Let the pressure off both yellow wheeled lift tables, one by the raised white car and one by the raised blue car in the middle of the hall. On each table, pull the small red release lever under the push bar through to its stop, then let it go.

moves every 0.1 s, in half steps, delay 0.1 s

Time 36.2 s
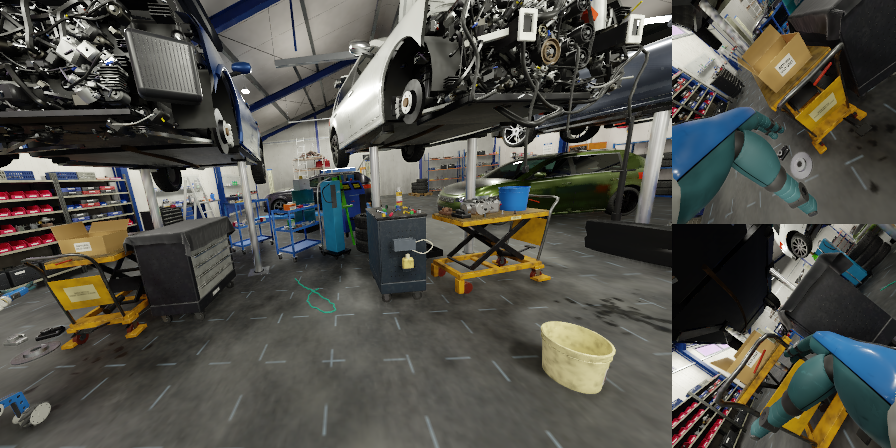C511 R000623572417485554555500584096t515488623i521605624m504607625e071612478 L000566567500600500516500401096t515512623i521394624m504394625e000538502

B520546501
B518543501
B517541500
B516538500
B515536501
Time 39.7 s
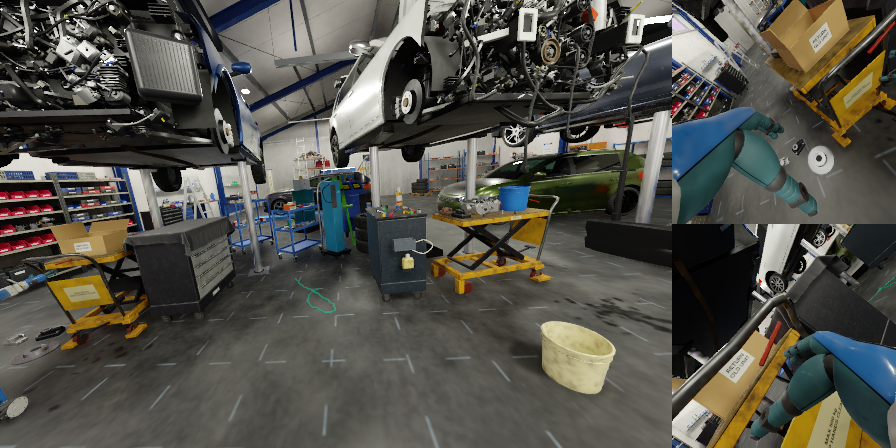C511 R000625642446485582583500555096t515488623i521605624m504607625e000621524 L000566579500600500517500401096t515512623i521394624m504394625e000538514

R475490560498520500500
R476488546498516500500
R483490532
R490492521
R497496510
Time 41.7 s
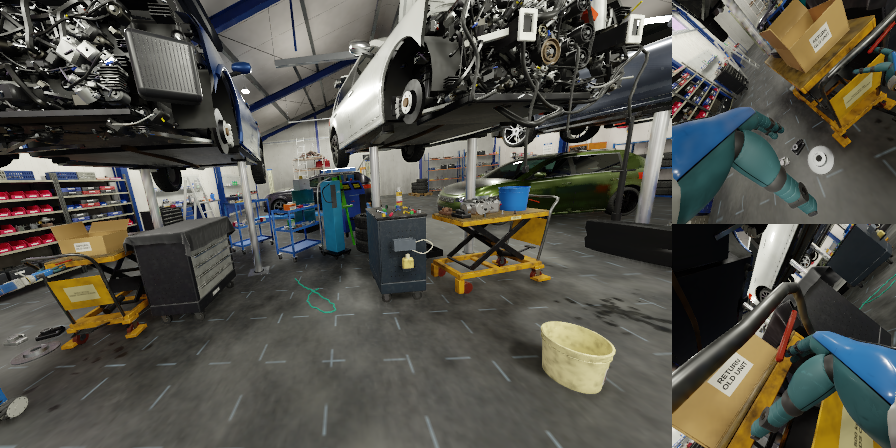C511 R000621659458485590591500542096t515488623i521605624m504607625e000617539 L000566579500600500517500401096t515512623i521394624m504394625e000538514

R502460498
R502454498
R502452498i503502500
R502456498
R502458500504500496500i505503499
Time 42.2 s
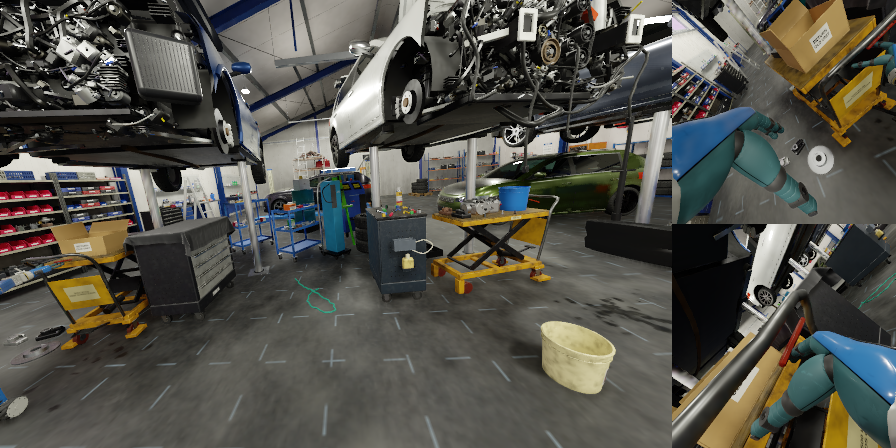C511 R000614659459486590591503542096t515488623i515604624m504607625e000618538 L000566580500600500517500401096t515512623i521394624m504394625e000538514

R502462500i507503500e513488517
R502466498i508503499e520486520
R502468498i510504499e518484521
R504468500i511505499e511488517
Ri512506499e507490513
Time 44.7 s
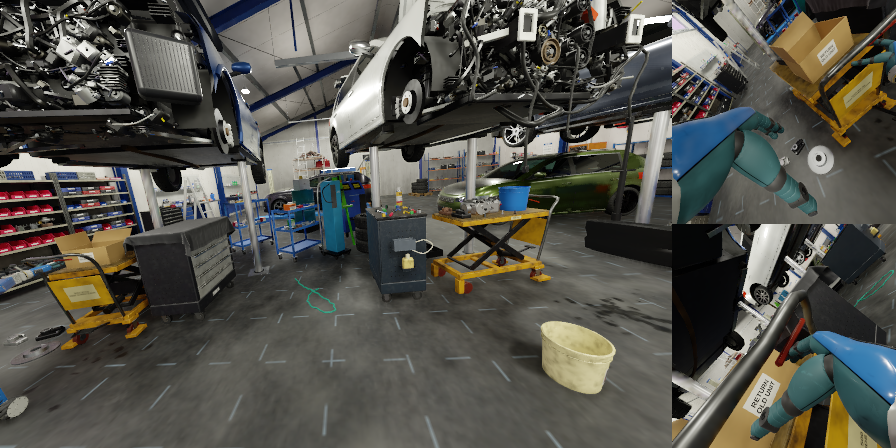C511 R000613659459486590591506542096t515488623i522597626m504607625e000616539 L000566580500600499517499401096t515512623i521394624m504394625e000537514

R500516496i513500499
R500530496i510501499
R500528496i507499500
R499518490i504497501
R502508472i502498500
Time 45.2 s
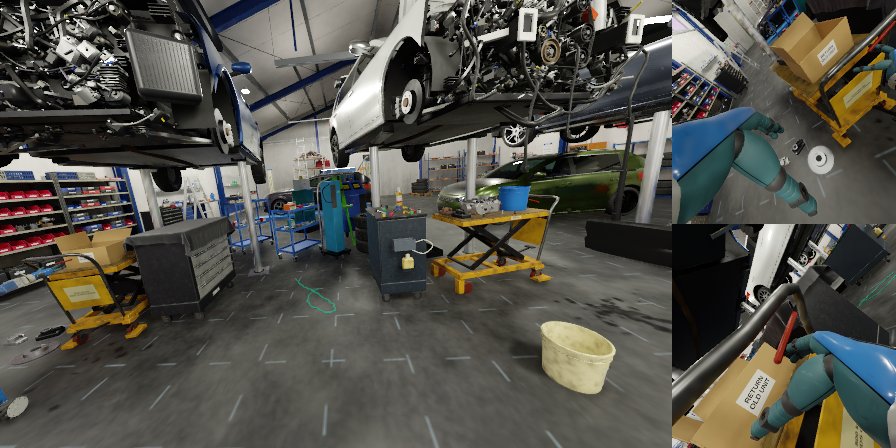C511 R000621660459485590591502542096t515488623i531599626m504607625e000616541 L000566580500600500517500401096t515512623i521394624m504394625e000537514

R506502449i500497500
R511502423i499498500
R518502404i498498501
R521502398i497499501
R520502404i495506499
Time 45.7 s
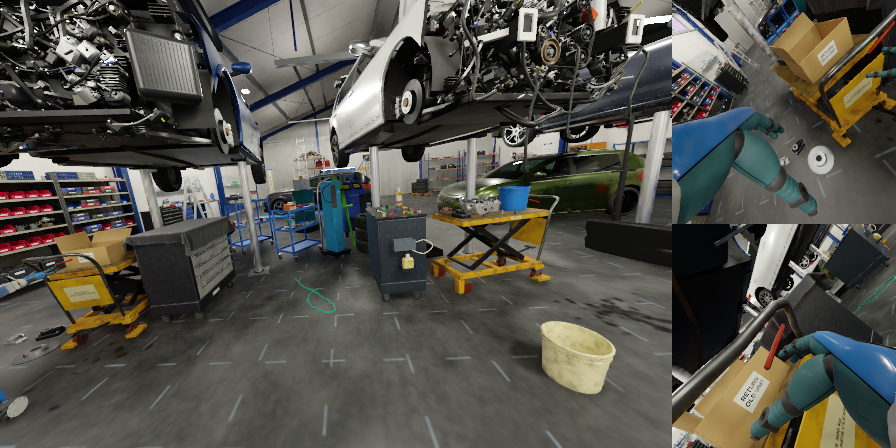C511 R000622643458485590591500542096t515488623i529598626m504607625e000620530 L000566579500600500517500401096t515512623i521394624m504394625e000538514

R517500414i494508498
R516500424i495507498
R513498441
R509496459
R504496480
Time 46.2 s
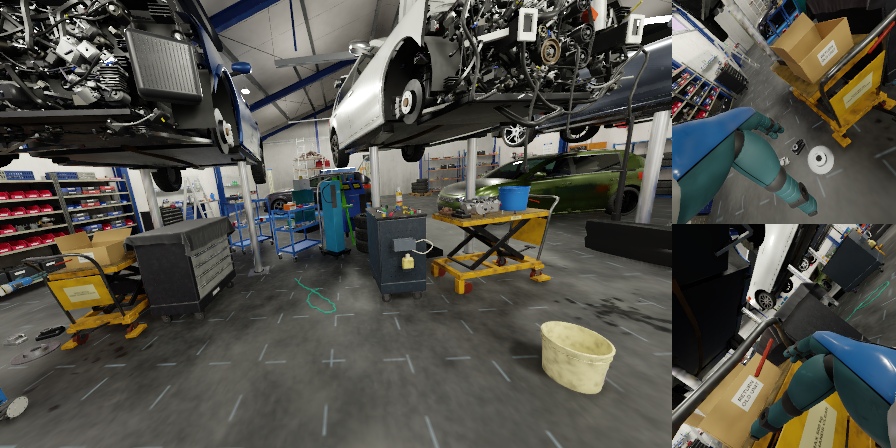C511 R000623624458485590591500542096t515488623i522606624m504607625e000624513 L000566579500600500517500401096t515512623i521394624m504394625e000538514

hold
hold
hold
hold
hold
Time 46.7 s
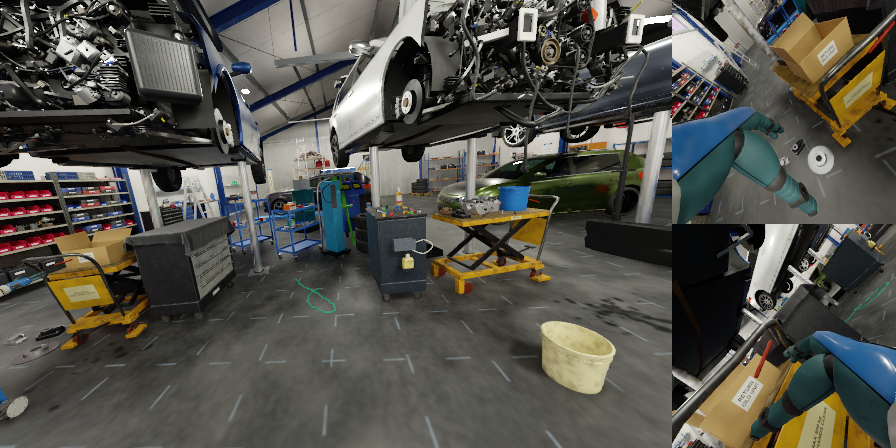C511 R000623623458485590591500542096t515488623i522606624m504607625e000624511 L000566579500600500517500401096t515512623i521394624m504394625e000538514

hold
hold
hold
hold
hold
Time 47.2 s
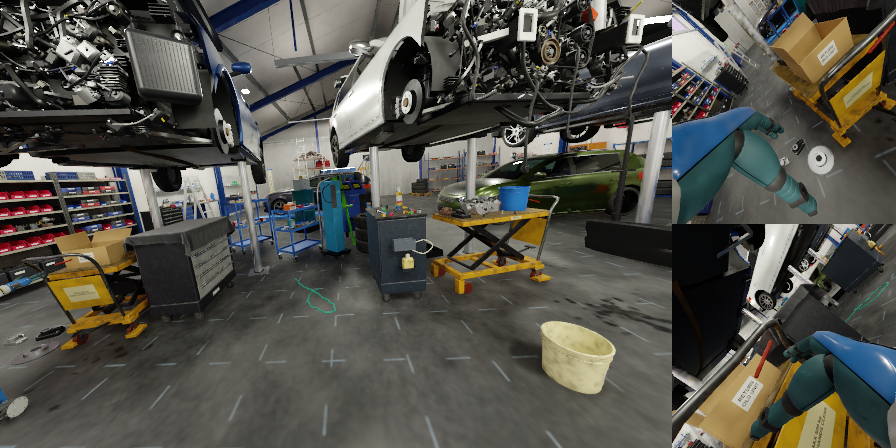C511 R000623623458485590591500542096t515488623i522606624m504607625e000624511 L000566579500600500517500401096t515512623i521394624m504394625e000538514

done
